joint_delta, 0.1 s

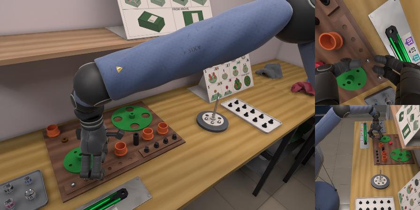R joints 135 -10 -122 87 -51 47 41, 700 265 48, -1 -1 -100, -86 51 1, 28, tips 0 -26 158, 15 24 160, -15 24 160. Torso joints 359. Base. Camera 262 327 574, 71 -43 -55, -48 -87 6

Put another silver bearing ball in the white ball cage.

R500503502504502496501501t500500501i500499500m500501500 B500500500
